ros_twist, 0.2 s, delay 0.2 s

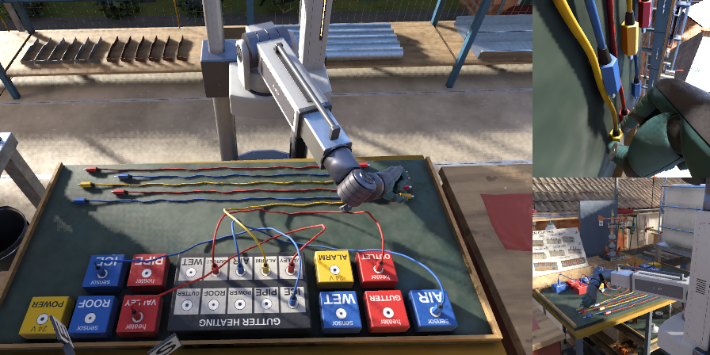R 542 347 29, 20 77 -60, -97 23 -3, 0, tips 16 41 120, 16 63 122, 7 32 71, -8 28 64, -17 31 56. Base. Camera 1138 -63 849, -64 4 -77, 6 100 0

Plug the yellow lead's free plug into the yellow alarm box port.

twist: {linear: {x: 0.001, y: -0.007, z: 0.040}, angular: {x: 0.00, y: 0.00, z: 0.00}}
gripper: {position: 0.001}
thumb: {thumb_x: -0.016, thumb_y: -0.065, thumb_z: 0.044}
index: {index_x: -0.016, index_y: 0.069, index_z: 0.045}
middle: {middle_x: 0.001, middle_y: 0.000, middle_z: -0.006}
ring: {ring_x: 0.001, ring_y: -0.001, ring_z: -0.005}
little: {little_x: 0.000, little_y: 0.000, little_z: 0.000}
cmd_vel: {linear: {x: 0.000, y: 0.000}, angular: {z: 0.00}}
